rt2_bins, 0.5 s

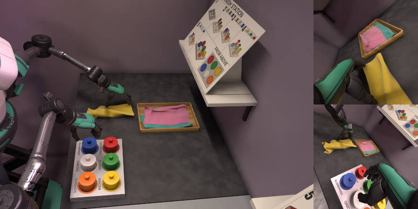R 414 -16 936, 0 0 -100, 86 51 0, 50, tips 15 15 124, 21 79 126, 4 79 125, -13 80 122, -28 82 109. L 538 326 808, 3 1 -100, -99 -17 -3, 96, tips 15 12 123, 21 -106 124, 4 -106 125, -13 -107 122, -28 -104 103. Base. Camera 545 -733 1694, 14 76 -64, 99 -11 10

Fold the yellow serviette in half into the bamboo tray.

0 128 128 128 128 128 128 123 128 128 128 128 128 128 128 128 128 128 128 128 128 128 128 128 128 117 128 128 128 0 128 128 128 128 128 128 128 128 128 128 128 128 128 128 128 128 128 128
